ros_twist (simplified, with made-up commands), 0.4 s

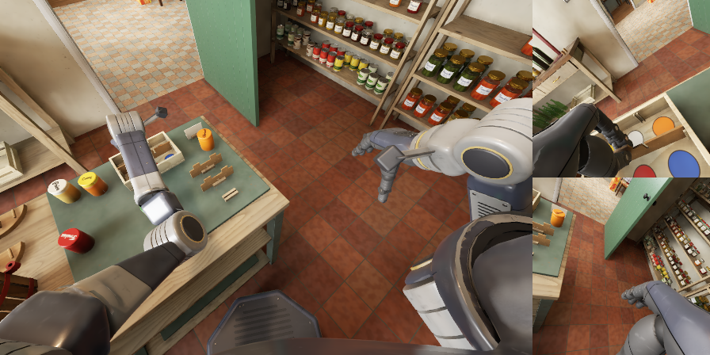R 329 -274 1049, 0 0 -100, 100 0 0, 96, tips 15 -12 123, 21 106 124, 4 106 125, -13 107 122, -28 104 102. L 661 303 854, 4 2 -100, -78 -62 -4, 0, tips 14 -39 124, 23 -51 126, 6 -54 124, -10 -43 56, -21 -40 54. Base. Camera 104 -14 1428, 55 -10 -83, -18 -98 0

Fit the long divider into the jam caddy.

right_twist: {linear: {x: 0.000, y: 0.000, z: 0.000}, angular: {x: 0.00, y: 0.00, z: 0.00}}
right_gripper: {position: 0.096}
right_thumb: {thumb_x: 0.000, thumb_y: 0.000, thumb_z: 0.000}
right_index: {index_x: 0.000, index_y: 0.000, index_z: 0.000}
right_middle: {middle_x: 0.000, middle_y: 0.000, middle_z: 0.000}
right_ring: {ring_x: 0.000, ring_y: 0.000, ring_z: 0.000}
right_little: {little_x: 0.000, little_y: 0.000, little_z: 0.000}
left_twist: {linear: {x: 0.001, y: 0.000, z: -0.020}, angular: {x: 0.00, y: 0.00, z: 0.00}}
left_gripper: {position: 0.000}
left_thumb: {thumb_x: 0.000, thumb_y: 0.000, thumb_z: 0.000}
left_index: {index_x: 0.000, index_y: 0.000, index_z: 0.000}
left_middle: {middle_x: 0.000, middle_y: 0.000, middle_z: 0.000}
left_ring: {ring_x: 0.000, ring_y: 0.000, ring_z: 0.000}
left_little: {little_x: 0.000, little_y: 0.000, little_z: 0.000}
cmd_vel: {linear: {x: 0.000, y: 0.000}, angular: {z: 0.000}}
